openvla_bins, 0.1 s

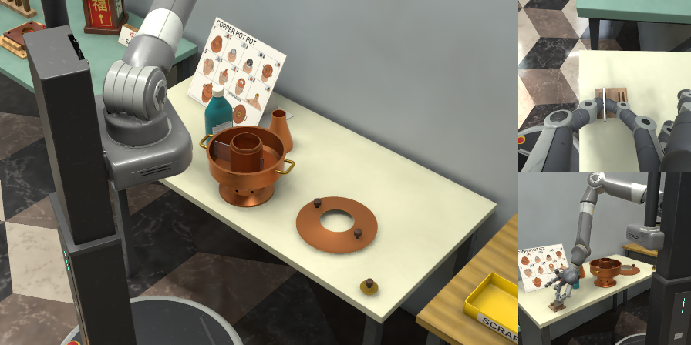R -401 -148 2493, -27 41 87, 74 -49 46, 0, tips 0 -12 175, 30 121 160, 0 9 177, -30 118 163. Base. Camera 1546, 0 -77 -64

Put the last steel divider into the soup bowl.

128 125 126 128 128 128 0 128 128 128 128 126 129 128 128 128 128 126 130 128 128 128
